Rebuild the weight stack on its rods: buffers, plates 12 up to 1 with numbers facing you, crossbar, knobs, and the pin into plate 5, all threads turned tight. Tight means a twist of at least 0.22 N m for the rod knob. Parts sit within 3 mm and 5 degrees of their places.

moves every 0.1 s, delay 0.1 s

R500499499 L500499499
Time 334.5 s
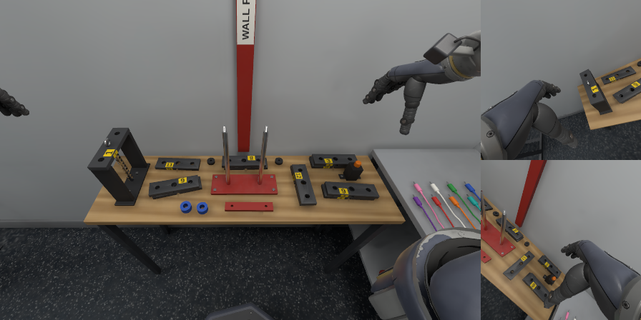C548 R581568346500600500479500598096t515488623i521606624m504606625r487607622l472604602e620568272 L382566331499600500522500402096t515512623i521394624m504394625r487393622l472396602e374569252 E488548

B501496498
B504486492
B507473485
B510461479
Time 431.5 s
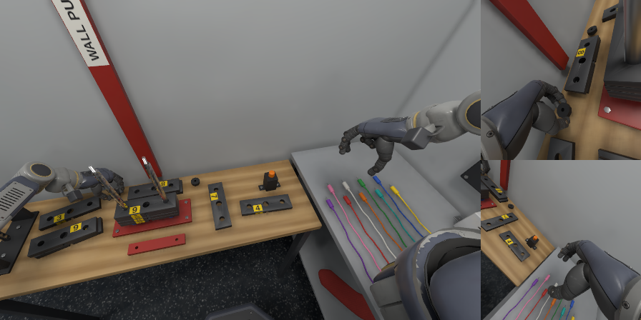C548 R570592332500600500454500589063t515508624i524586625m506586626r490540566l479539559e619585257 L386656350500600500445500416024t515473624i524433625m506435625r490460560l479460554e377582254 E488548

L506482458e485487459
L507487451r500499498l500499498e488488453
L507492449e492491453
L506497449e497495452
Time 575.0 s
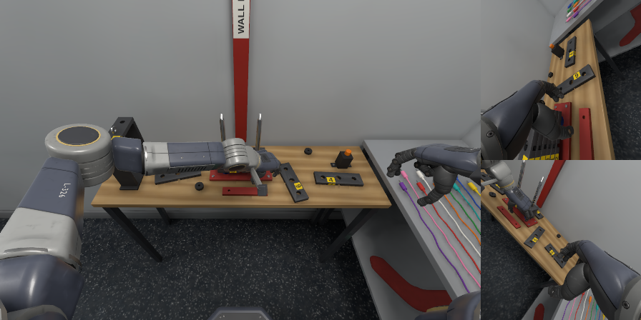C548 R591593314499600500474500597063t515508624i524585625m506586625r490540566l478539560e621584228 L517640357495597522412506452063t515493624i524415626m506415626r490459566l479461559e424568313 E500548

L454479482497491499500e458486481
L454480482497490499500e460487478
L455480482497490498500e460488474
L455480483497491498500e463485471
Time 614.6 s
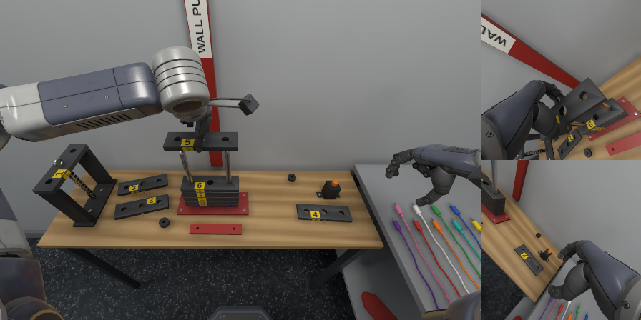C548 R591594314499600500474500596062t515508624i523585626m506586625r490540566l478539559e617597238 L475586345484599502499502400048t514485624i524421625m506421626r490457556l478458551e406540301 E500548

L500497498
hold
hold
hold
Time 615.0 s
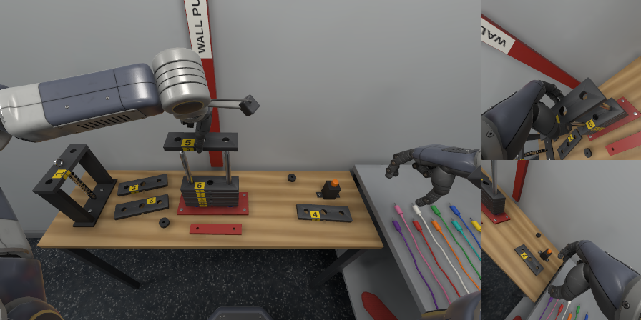C548 R591594314499600500474500596062t515508624i523585626m506586625r490540566l478539559e617597238 L475586345484599503499502400048t514485624i524421625m506421626r490457556l478458551e406540301 E500548

L500502499500499500500
L500509499500498501500
L500513499
L499514499e500507502
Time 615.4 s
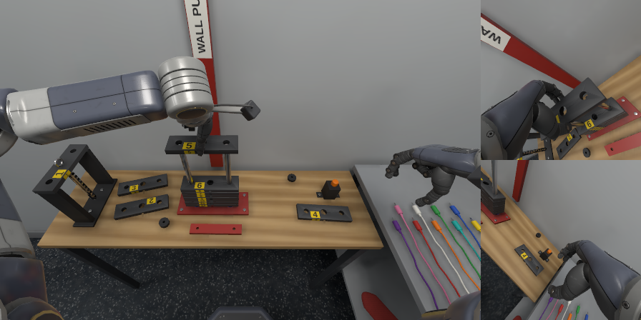C548 R591594314499600500474500596062t515508624i523585626m506586625r490540566l478539559e617597238 L475591345483598502501502400048t514485624i524421625m506421626r490457556l478458551e406542303 E500548

L499514498e499506501
L499515498e498506501
L500518498e501509503
L500524498e499512503
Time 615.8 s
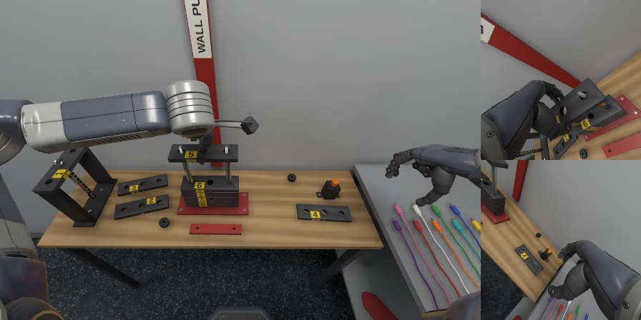C548 R591594314499600500474500596062t515508624i523585626m506586625r490540566l478539559e617597238 L475599346483598502501502400048t514485624i524421625m506421626r490457556l478458551e406546303 E500548

L500531498e501517504
L499537499e501520504
L499539498e503520504
L499536498e501519503
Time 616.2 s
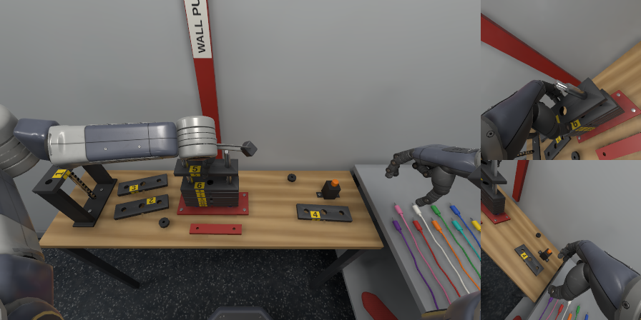C548 R591593314499600500474500596062t515508624i523585626m506586625r490540566l478539559e617597238 L475616345483599502500502400048t514485624i524421625m506421626r490457556l478458551e407554305 E500548

L499528498e501516502
L499520499e503512502
L499512499e501507501
L499506498e501504501
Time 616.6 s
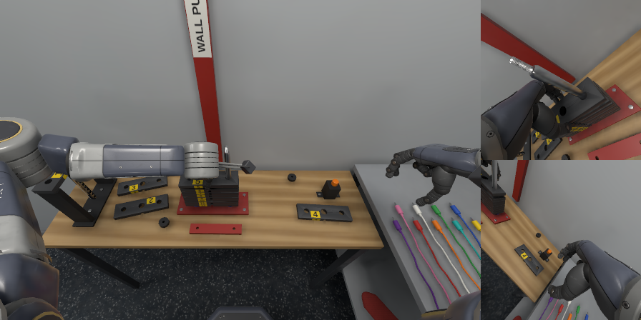C548 R591593314499600500474500596062t515508624i523585626m506586625r490540566l478539559e617596238 L475627345483599502500502400048t514485624i524421625m506421626r490457556l478458551e407560306 E500548

L500501498e501501501
Le501500501
hold
hold
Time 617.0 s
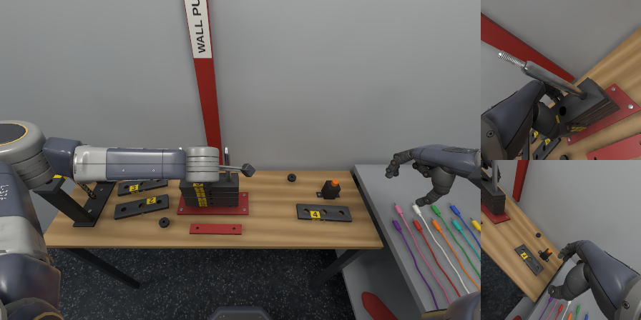C548 R591593314499600500474500596062t515508624i523585626m506586625r490540566l478539559e617597238 L475628345483599502500502400048t514485624i524421625m506421626r490457556l478458551e408561306 E500548

R496508502501502499500t500498500i500502499m500501500 L499500499t503470493i499515498m500516496
R493518505501504498500 Lt501489499i500505500m500505499
R489530509501505498500i500502500m500501500e489517498 Lt500501500i500499500m500499500
R486540514501506497500e484522498 Lt500502500i500498500m500498500
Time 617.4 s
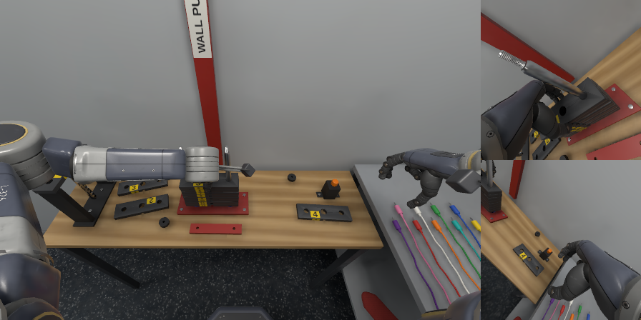C548 R588602317501600501479500598065t515507624i524587625m506587625r490540566l478539559e614602238 L475628346483599503500503400051t514487625i524420626m506420626r490457556l478458551e407561306 E500548

R484544515501507496500e480526499 Lt500503500i500497500m500497500
R483545515501507496500e478527499 Lt500503500i500496500m500496500
R483546515501507496500e476527499 Lt501508500i500493500m500494500r500502504l500501504
R484546515502507496500e475526498 L500498498t501505500i500497500m500497500r500501503l500501503
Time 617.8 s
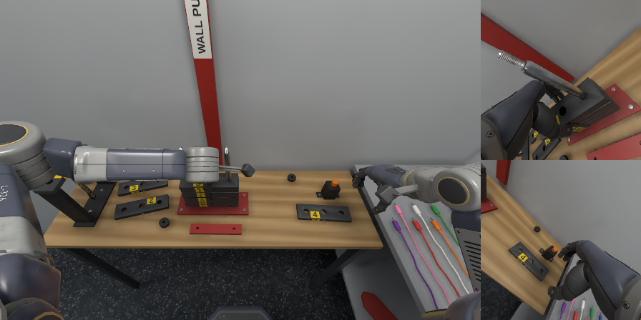C548 R581623324507600501489500599065t515507624i524588626m506587625r490540566l478539559e605614237 L475629346483599502500502400061t514491625i524415626m506415626r490457557l478459552e408561306 E500548

R484546515502508496500e474524498 L501490498t501502500r500502506l501502505
R484546515501508497500e474521499 L502481496t500499500r500500504l501500503
R484544514501507497500e475519501 L501477485500501499500t500498500r500500504l500499503
R486541513502506496500e477516501 L499478472500502498500r500500502l500500502
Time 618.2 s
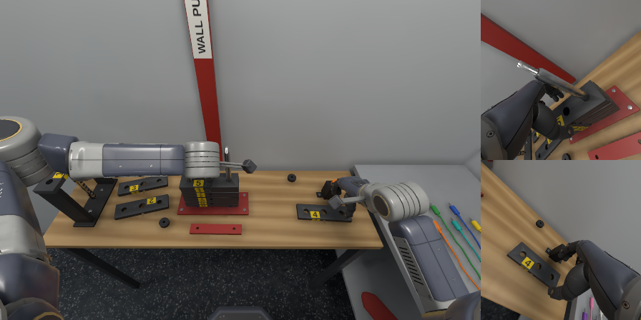C548 R574643331512599501500499600065t515507624i524588626m506587625r490540566l478539559e593623237 L476622343484599502500502400064t515493625i524414626m506414626r490458563l478460557e407558306 E500548

R489532510502505497500 L493480461500503498500r500500502
R492521506501504498500 L487481455499504498500e480489484
R496510502 L478481457499505497500r500501501l501500501e470488473
R499502500 L470481462499506497500r500501501e458489459
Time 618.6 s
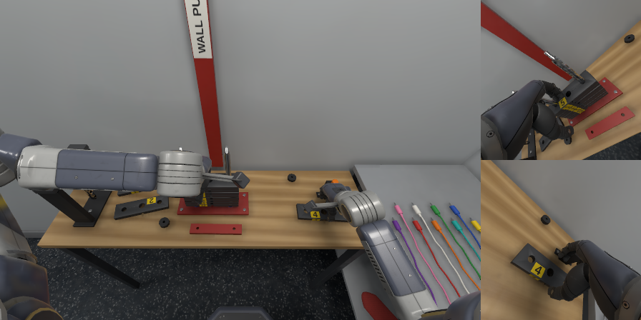C548 R571654335515599502506497600066t515507624i524588626m506587625r490540566l478539559e587627237 L471613325488599503494502400063t515492625i524414626m506414626r490459565l478460558e397553298 E500548

L462481470499505497500e450494443
L456482478499505497500r500501501l500501501e450496425
L453483486498505497500
L451484491499505497500
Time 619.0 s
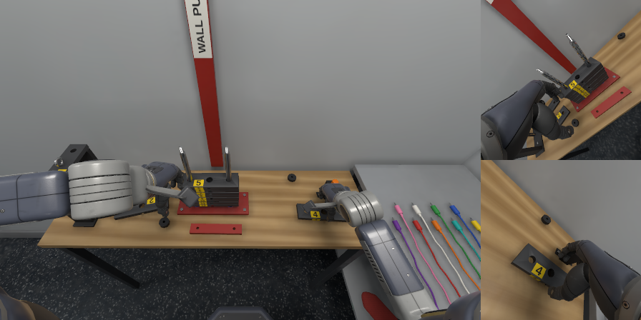C548 R571653335515599502506497600066t515507624i524588626m506587625r490540566l478539559e588627238 L453605315492600502486501401063t515492625i524414626m506414626r490460566l479461559e376551267 E500548

L450485496499504497500
L449486499499504498500e495514424
L449486501500504498500e503513436
L449486501500504498500
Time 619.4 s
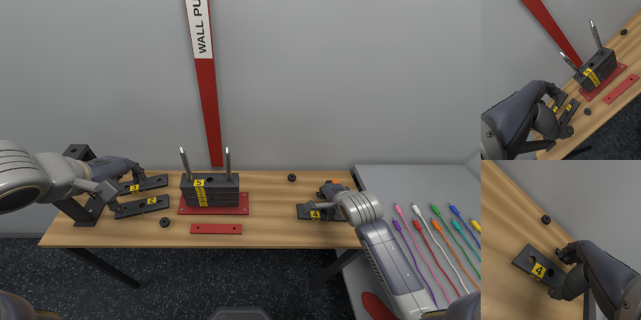C548 R571653335515599502506497600066t515507624i524588626m506587625r490540566l478539559e588627238 L433600315496600501480500402063t515492625i524414626m506414626r490460566l478461560e372557239 E500548

L450487501499504498500
L454488501499504498500
L465491500500503499500e504507488
L477494499500502500500e502502492
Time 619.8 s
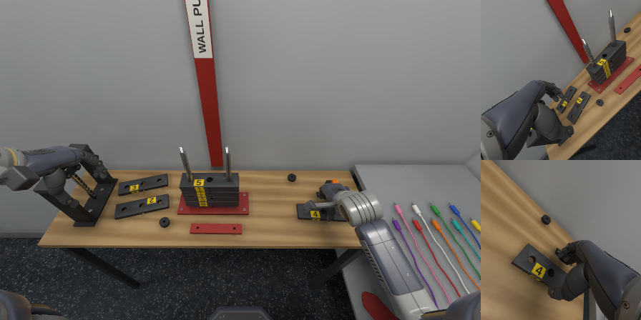C548 R571653335515599502506497600066t515507624i524588626m506587625r490540566l478539559e588627238 L412594316500600501475500403063t515492625i524414626m506414626r490460566l478461560e375563222 E500548

L489497499
hold
L501499499
hold
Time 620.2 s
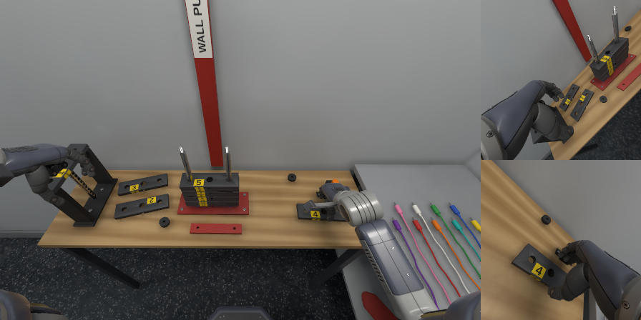C548 R571653335515599502506497600066t515507624i524588626m506587625r490540566l478539559e588627238 L408593315500600500474500403063t515492625i524414626m506414626r490460566l478461560e375564220 E500548

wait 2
R502500499 L501500499
L502500499
R502500500
hold
